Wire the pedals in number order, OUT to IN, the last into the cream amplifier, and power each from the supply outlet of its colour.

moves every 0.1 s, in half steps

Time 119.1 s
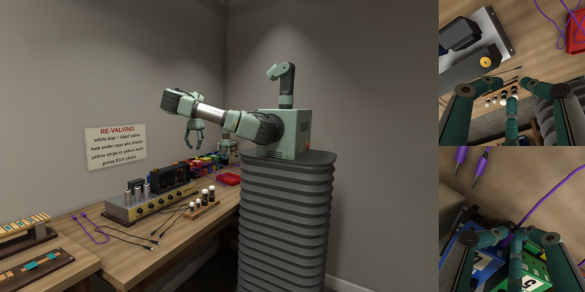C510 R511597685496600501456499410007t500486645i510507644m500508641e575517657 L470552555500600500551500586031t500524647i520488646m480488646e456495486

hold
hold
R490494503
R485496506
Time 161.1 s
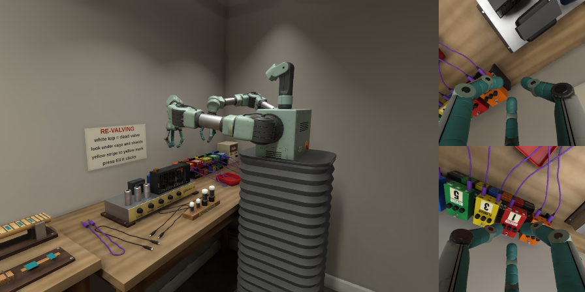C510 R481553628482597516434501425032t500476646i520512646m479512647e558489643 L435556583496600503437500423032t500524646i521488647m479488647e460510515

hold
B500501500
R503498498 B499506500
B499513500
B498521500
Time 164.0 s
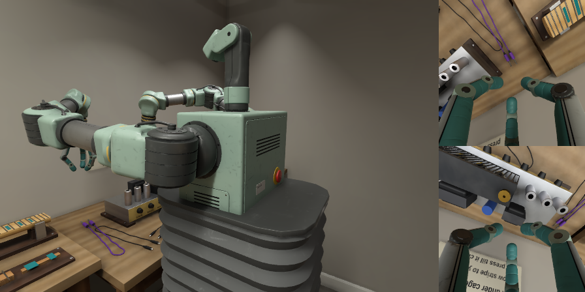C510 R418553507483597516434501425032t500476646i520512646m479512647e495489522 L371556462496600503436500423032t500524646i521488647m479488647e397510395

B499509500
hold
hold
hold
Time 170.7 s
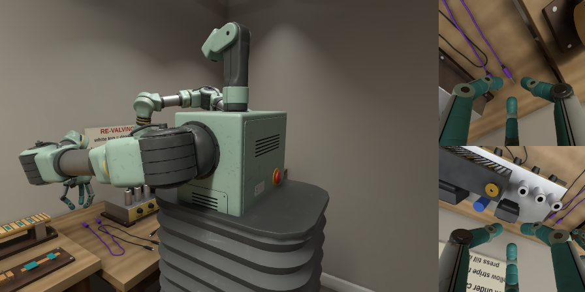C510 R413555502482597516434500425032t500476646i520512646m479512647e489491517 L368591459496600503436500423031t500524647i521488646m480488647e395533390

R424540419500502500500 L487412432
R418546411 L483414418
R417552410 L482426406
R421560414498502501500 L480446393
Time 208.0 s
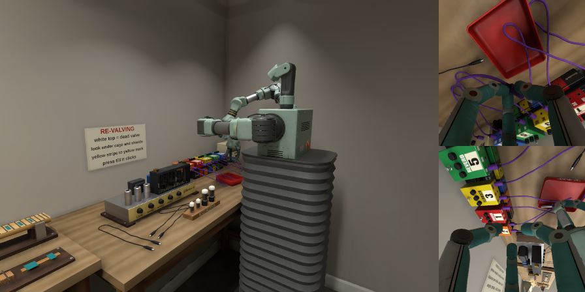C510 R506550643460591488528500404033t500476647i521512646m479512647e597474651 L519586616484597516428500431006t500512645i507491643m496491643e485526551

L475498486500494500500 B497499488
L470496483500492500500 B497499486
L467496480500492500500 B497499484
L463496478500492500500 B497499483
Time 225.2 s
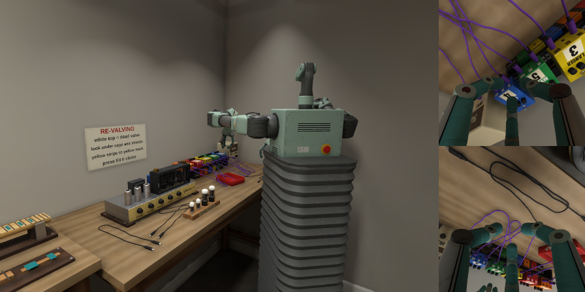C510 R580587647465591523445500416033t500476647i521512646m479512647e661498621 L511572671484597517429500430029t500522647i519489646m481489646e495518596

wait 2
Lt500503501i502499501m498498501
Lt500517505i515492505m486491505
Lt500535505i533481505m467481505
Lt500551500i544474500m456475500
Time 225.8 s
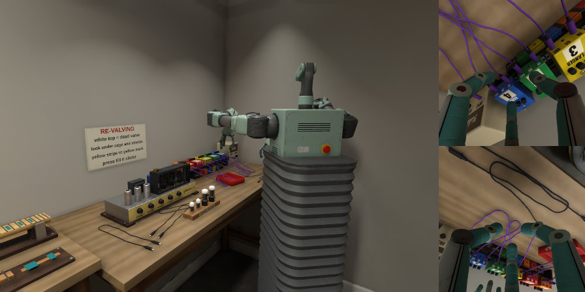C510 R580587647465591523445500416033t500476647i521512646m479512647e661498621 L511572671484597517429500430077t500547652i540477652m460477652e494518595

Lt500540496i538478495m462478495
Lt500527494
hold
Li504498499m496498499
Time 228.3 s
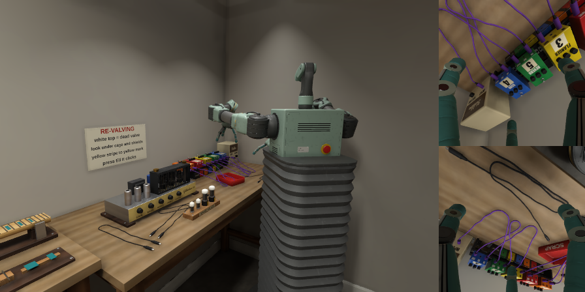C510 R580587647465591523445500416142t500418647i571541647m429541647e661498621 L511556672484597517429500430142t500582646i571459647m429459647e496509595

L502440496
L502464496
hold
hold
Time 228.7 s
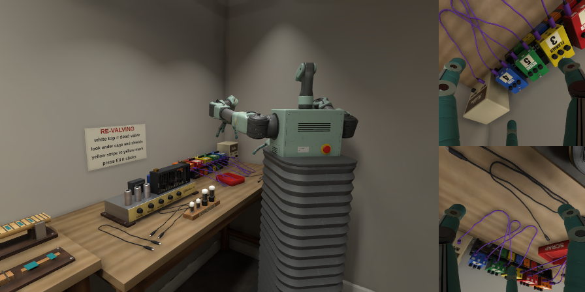C510 R580587647465591523445500416142t500418647i571541647m429541647e661498621 L511551671484597516429500430142t500582646i571459647m429459647e497504595

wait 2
L503496498
L507498500500504497500
L511498502502510496500
L519498506504516492500e504502502
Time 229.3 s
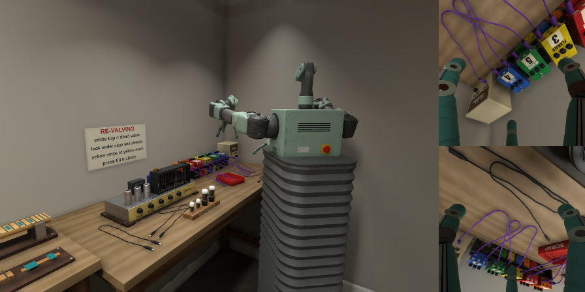C510 R580587647465591523445500416142t500418647i571541647m429541647e661498621 L512551672486597517427502432142t500582646i571459647m429459647e497504595

L526498508508524487500e498500501
L534496512510532483500e496500498
L545492516514538479500e494500495
L554488519518542474500e492506496
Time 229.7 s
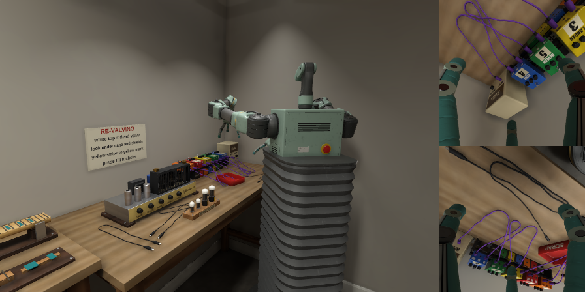C510 R580587647465591523445500416142t500418647i571541647m429541647e661498621 L518550675499597524417513446142t500582646i571459647m429459647e496504594

L564482522524546469500e487504492
L572474523529548466500e483504488
L578462521536548461500e479502486
L581450522540546457500e479502486
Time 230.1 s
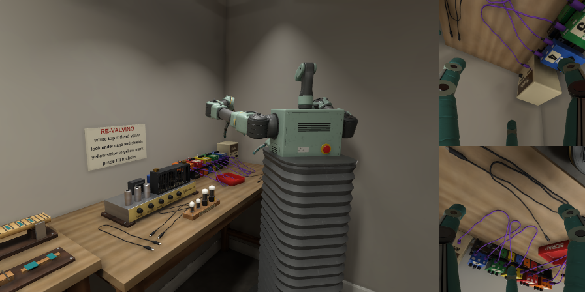C510 R580587647465591523445500416142t500418647i571541647m429541647e661498621 L530546679525590537410536474142t500582646i571459647m429459647e492504592

L581436522544540455500e479506486
L577420522550534453500e478504484
L571406522551528452500e480508487
L558396521554520452500e479506486
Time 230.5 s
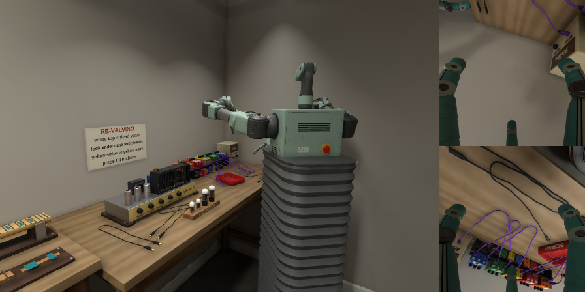C510 R580587647465591523445500416142t500418647i571541647m429541647e661498621 L543533684554567550421561504142t500582646i571459647m429459647e488504589

L544388522554512452500e480504483
L526386521552504453500e478506481
L508386521549496456500e481508484
L494392519546488458500e481508484
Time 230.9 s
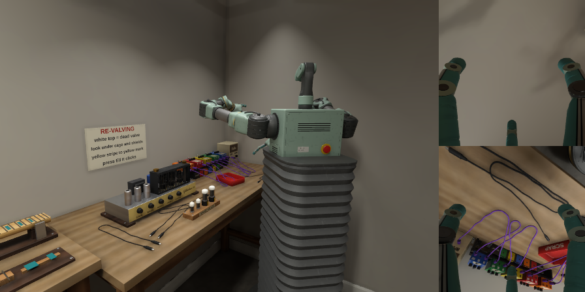C510 R580587647465591523445500416142t500418647i571541647m429541647e661498621 L548514688569535564439575526142t500582646i571459647m429459647e484504585

L480398520540484460500e484512489
L470410517534480465500e485510486
L462422516529478468500e487510490
L462436513524478475500e489508488
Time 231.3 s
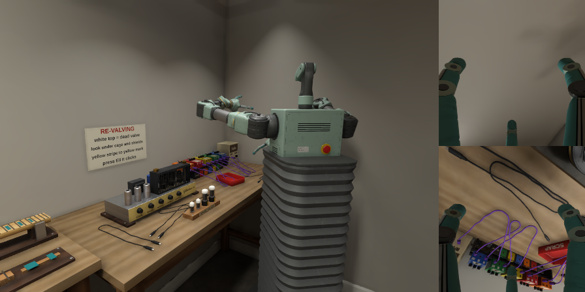C510 R580587647465591523445500416142t500418647i571541647m429541647e661498621 L542500692565508575450580535142t500582646i571459647m429459647e481504582

L461448512519478478500e491508492
L466460508514480485500
L474470505509484488500
L483480500507490492500
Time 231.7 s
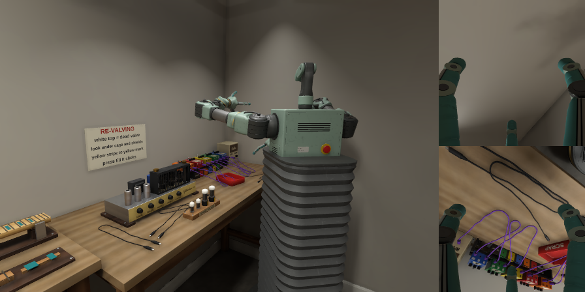C510 R580587647465591523445500416142t500418647i571541647m429541647e661498621 L536493694557497582454581536142t500582646i571459647m429459647e479504580

L490488500
hold
hold
hold
L505496496
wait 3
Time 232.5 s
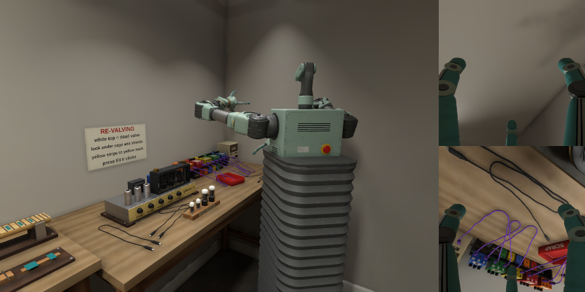C510 R580587647465591523445500416142t500418647i571541647m429541647e661498621 L535492694556495583454581536142t500582646i571459647m429459647e478505579

L506496495
hold
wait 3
L503494498
L503492498499498498500
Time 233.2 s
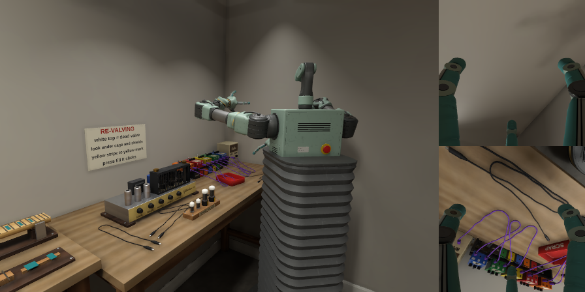C510 R580587647465591523445500416142t500418647i571541647m429541647e661498621 L535492694556495583454581536142t500582646i571459647m429459647e478505579

L503488500500496497500
L504486502502494493500
L502482503503494490500
L500478507503490488500
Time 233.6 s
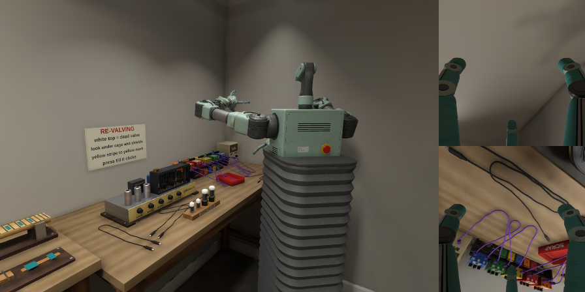C510 R580587647465591523445500416142t500418647i571541647m429541647e661498621 L535491695554492584456583536142t500582646i571459647m429459647e479504580

L497474510504488485500
L496474511502484483500
L492476513501482482500e512500513
L489480516498478481500e515502516
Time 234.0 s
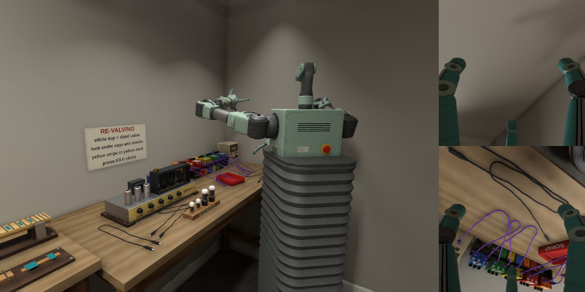C510 R580587647465591523445500416142t500418647i571541647m429541647e661498621 L534487697546487588461586534142t500582646i571459647m429459647e479503581

L483488518494474479500
L479498518490472480500
L477508520486468481500e516498515
L478520517480468483500e518498517
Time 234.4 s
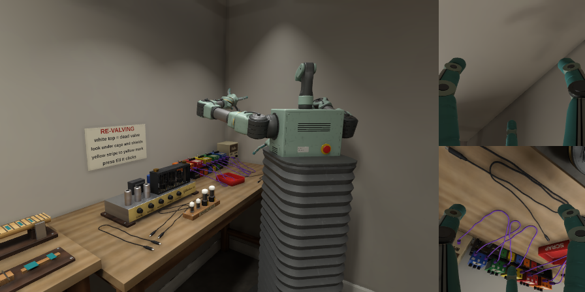C510 R580587647465591523445500416142t500418647i571541647m429541647e661498621 L530486701531486594467591524142t500582646i571459647m429459647e481503582

L478534514474466485500e519500518
L479550508469466488500e520500520
L482564503463468490500e519494516
L486578495456470495500e520494517
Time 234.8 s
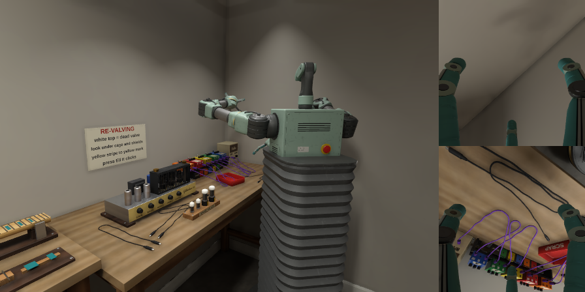C510 R580587647465591523445500416142t500418647i571541647m429541647e661498621 L525494704512500599472596503142t500582646i571459647m429459647e483503584

L491590484450472500500e520494517
L500598473444476505500e523490518
L507606460439480508500e523492518
L513608448436486511500e523492518
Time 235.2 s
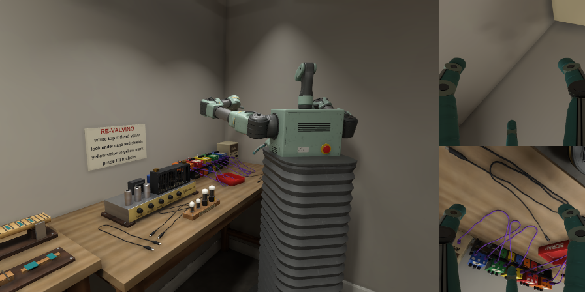C510 R580587647465591523445500416142t500418647i571541647m429541647e661498621 L523511701497529596473592472142t500582646i571459647m429459647e486501586

L521608434434492515500e523494518
L525604424433498518500e523492518
L526598415433504520500e523494518
L528590407433510520500e520498517
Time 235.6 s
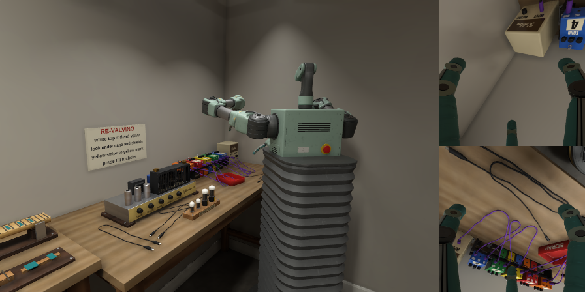C510 R580587647465591523445500416142t500418647i571541647m429541647e661498621 L526529689491561579466573440142t500582646i571459647m429459647e488500587

L530578403436514521500e519500516
L530568400437518520500e519500516
L528556401440522520500e521496514
L525546406444524519500e520496513
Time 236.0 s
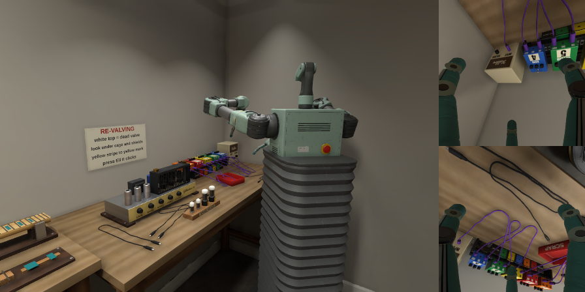C510 R580587647465591523445500416142t500418647i571541647m429541647e661498621 L531542673489583554453543423142t500582646i571459647m429459647e490499589

L523536410449524518500e520496513
L520528417455524516500e517500512
L516520425460524513500e517498512
L514514435466524511500e513502510
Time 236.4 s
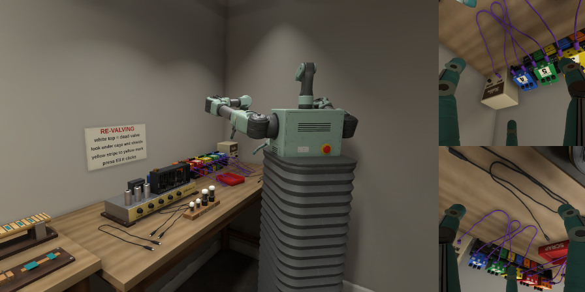C510 R580587647465591523445500416142t500418647i571541647m429541647e661498621 L534548659486594532439518423142t500582646i571459647m429459647e492498590

L511508444470520510500e512502509
L508504454476518508500
L506502465482514506500
L505500476487510502500
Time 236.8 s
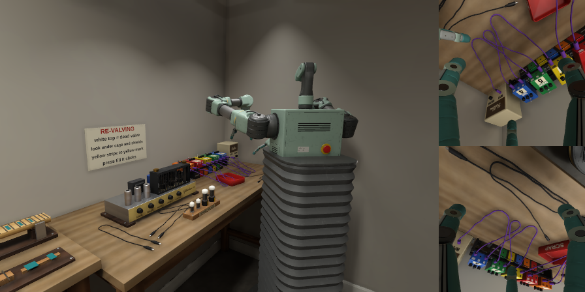C510 R580587647465591523445500416142t500418647i571541647m429541647e661498621 L535550651485597520431504428142t500582646i571459647m429459647e493498591

L504500485491506502500
hold
hold
hold
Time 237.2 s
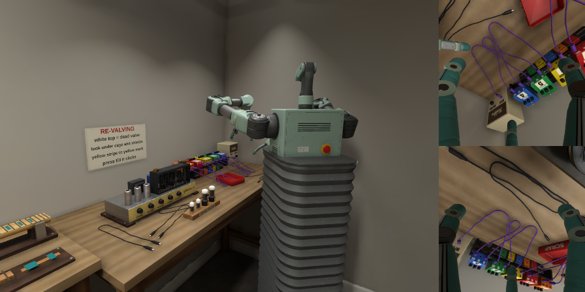C510 R580587647465591523445500416142t500418647i571541647m429541647e661498621 L536550649484597516429500430142t500582646i571459647m429459647e494497591

hold
hold
hold
L499498498
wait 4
R504498495500496500500t500509500i493496500m508496500 L504508492498502501500t500491500i493504500m507504500
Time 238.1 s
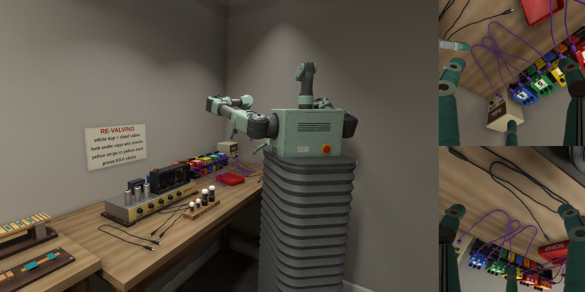C510 R580587647465591523445500416142t500418647i571541647m429541647e661498621 L535551649484597516429500430142t500582646i571459647m429459647e493497591

R505498494502490499500t500512500i490494500m511494500 L509522486494504502500t500488500i490506500m510506500
R510498493500482497500t500511500i490494500 L518548477488506504500t500489500i490505500m509505500
R513498490501474494500t500508499i491495499m508495499 L524570469482510506500t500492500i491505499m509505499
R517498490501464494500t500506500i491495500m509495500 L532594459476512508500t500494500i491505500m509505500
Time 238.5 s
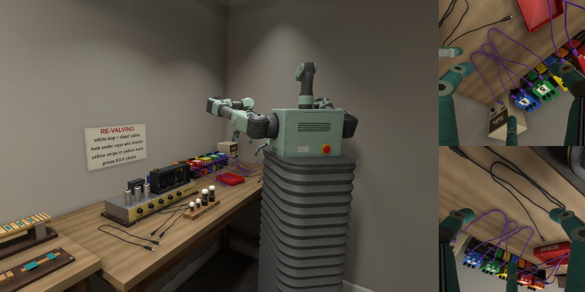C510 R581587646464591520452501412121t500432647i559534647m440535647e662498621 L537557646483598511427495432121t500569647i559466647m440466647e494500592

R520498487502458493500t500505500i491495500m510494500 L536612451472516509500t500495500i491505500m509505500
R522498486502454493500t500506500i490494500m510494500 L539622446470518510500t500495500i490506500m510506500e539572538
R521498484504452492500t500507500i490494500m510494500 L538626444468518511500t500493500i490506500m509505500e544580539
R521498484504450492500t500508500i490494500m510494500 L536624448470518513500t500492500i490506500m509505500
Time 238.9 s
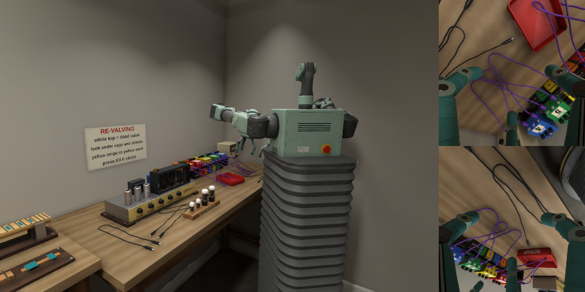C510 R584587644464592513475504403098t500439647i547527647m452528647e665498621 L543576638478598497421481441098t500561647i548473647m452472647e500510598

R520498483505450494500t500508500i490494499m510494499 L532618453472516513500t500492500i490506499m510506500
R520498483505450494500t500508500i490494495m510494495 L527604462477514510500t500492500i490506495m510506497
R520498483505450494500t500508500i490494491m510494491 L520586473483510508500t500492500i490506491m510506492
R520498483507450492500t500508500i489494487m512493487 L512560483489506506500t500492500i488507487m510506488
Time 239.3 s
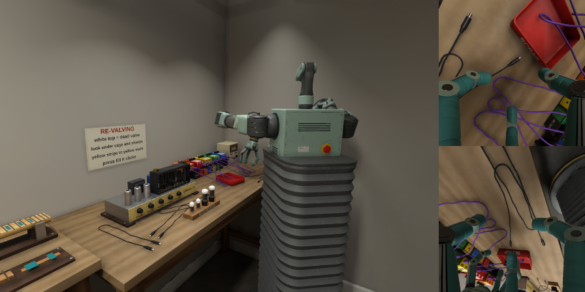C510 R588587642465594505503507400071t500449647i534520642m465520642e668499621 L547594632472595485419468451072t500551647i535480642m464479644e507521603

R520498483507450492500t500511494i490494490m510494490 L506538488t500489495i490506490m510506488
R520498483508450494500t500512491i490495494m509495494 L501518494t500488492i490505495m510506493
R520498483506450495500t500512488i491495498m509495498 Lt500488489i491505498m510505497
R520498483508452497500t500513491i490494500m510494500 Lt500488490i490506499m510505499
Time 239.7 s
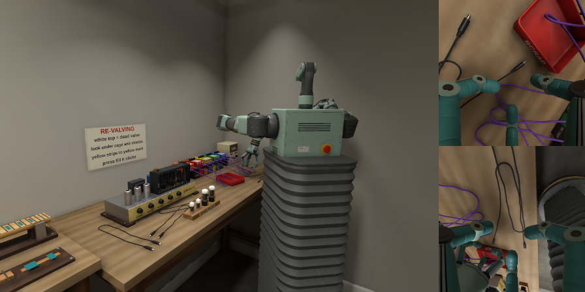C510 R591587639468595500531510406043t500464638i523513632m477513633e670499620 L548600630470594483419465453044t500537639i522487633m476486633e509524603

R521498484508452497500i496497500m504498500 Lt500490494i495503500m505503500
R521498484508452497500t500507498i496497500m504498500 Lt500493497i496502500m504503500
R520498483508450497500t500505499i498499500m502499500 Lt500495499i498501500m503502500
R520498483509450498500t500505500 Lt500495499
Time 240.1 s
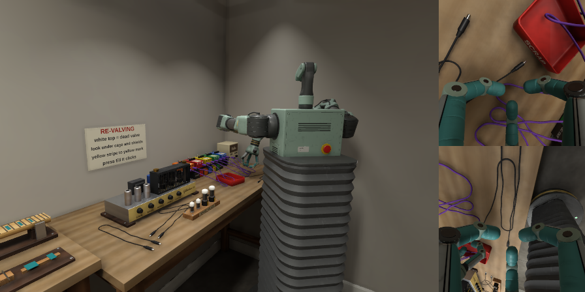C510 R594587637470595495556513418027t500474633i517509633m483510633e672500620 L548600630470594483419466453027t500526633i516490633m483490633e509525603

R520498483509450498500t500504500 Lt500495500
R520498483509450498500t500503499i497499498m502499498 Lt500498500
R520498483510452500500t500508496i489494493m510494493e506498498 Lt500494498i493504496m507504496
R521498484510452500500t500502499i498499499m502499499 Lt500497500i500501500m501500500
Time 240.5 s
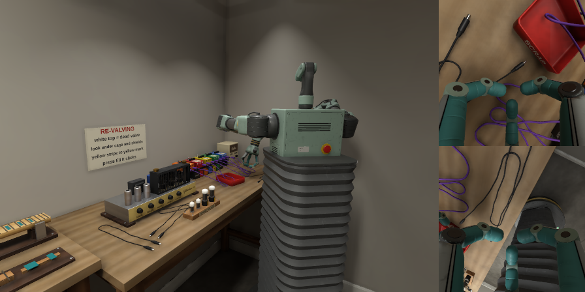C510 R597587634473596492576516438018t500480631i513508631m487508631e674500620 L548600630470594483419466453021t500521632i514491632m485492632e509524603

R521498484510452500500t500507497i493496496m508495496 Lt500495498i494503497m506503497
R520498483508450501500t500500502i506503504m495503504 Lt500499501i503498502m497498502
R520500483508450501500
R520500483508452504500
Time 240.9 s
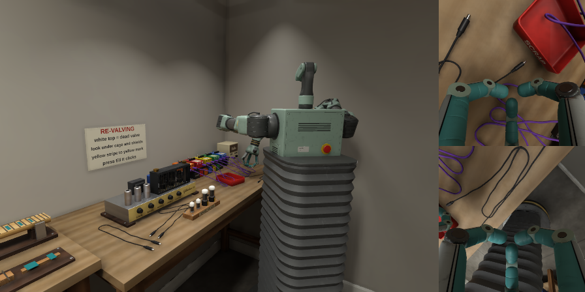C510 R601587632475596490590520462015t500483631i513507631m487507631e676499619 L548600630470594483419466453017t500518632i513492632m486492632e509524603

R520500483508452504500
R521498482508452504500
R521498482508450504500
R521498484508450504500
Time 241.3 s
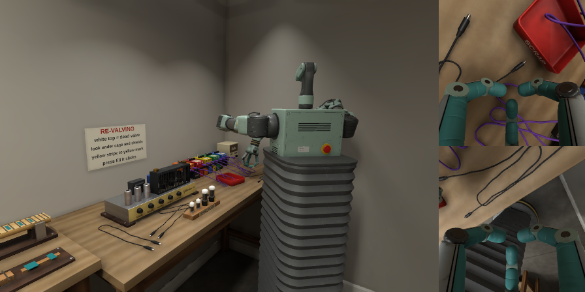C510 R604588630476596487597523489019t500482632i515509633m485509633e679500618 L548600631470594483419466453019t500518633i515491633m485491633e509524603

R521498484506450505500 L500498497
R520498483506452505500
R520498483505452506500
R520498483506452508500
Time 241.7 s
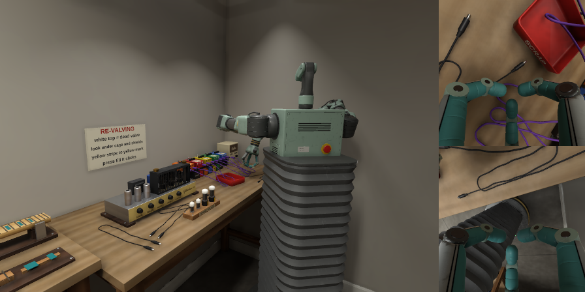C510 R608588627477596484595526517019t500482632i515509633m485509633e682501617 L548600630470594483419466453019t500518633i515491633m485491633e509525603

R520498483506450508500
R518498484506450508500
R518498484503450508500
R520498483503452508500
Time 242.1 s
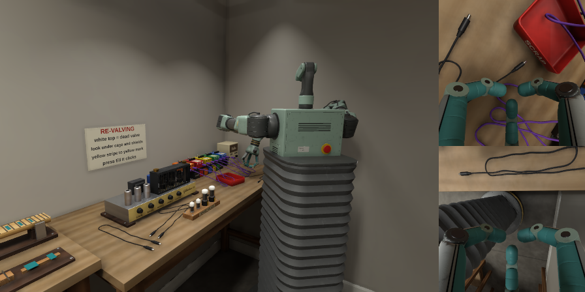C510 R611588625477595480586529543019t500482632i515509633m485509633e685502617 L548600630470594483419466453019t500518633i515491633m485491633e509525603

R520498483503452508500
R520498483503452508500
R518500484502452509500e504504499
R518500487500456507500
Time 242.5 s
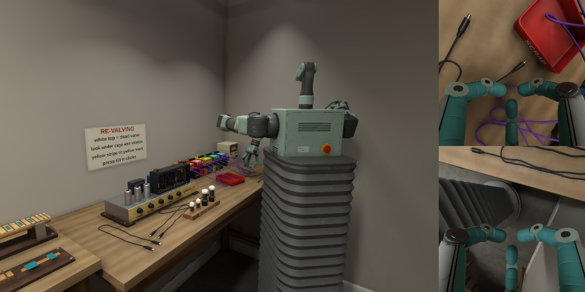C510 R614588623479595476569532565019t500482632i515509633m485509633e687503616 L548600630470594483419466453019t500518633i515491633m485491633e509525603

R516498488500460507500
R512498489499470506500
R508498491501478504500
hold
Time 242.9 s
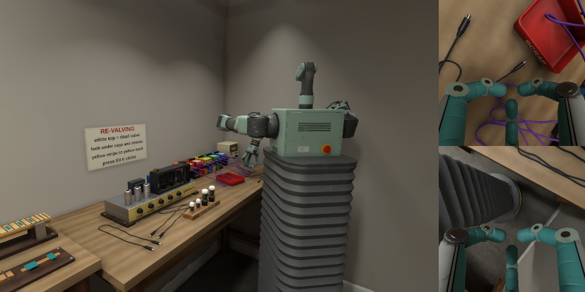C510 R616588621481594472555534577019t500482632i515509633m485509633e688503616 L548600630470594483419466453019t500518633i515491633m485491633e509525603

hold
R500498497500498500500
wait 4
R498496497
hold
